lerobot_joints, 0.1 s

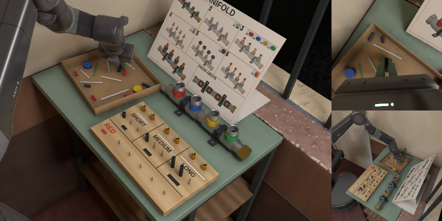R joints -15 67 61 0 26 0, 781 127 26, 42 11 -90, 26 -97 0, 9. Torso joints 471. Base. Camera -67 -443 855, 63 29 -72, 47 -88 7
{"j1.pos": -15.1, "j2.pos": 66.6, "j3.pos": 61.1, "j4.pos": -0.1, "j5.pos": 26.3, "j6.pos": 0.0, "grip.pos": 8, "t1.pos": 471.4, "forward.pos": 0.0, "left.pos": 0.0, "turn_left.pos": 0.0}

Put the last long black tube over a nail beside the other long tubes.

{"j1.pos": -14.3, "j2.pos": 64.4, "j3.pos": 61.2, "j4.pos": 2.4, "j5.pos": 29.8, "j6.pos": 0.3, "grip.pos": 0, "t1.pos": 471.4, "forward.pos": 0.0, "left.pos": -0.1, "turn_left.pos": 0.0}
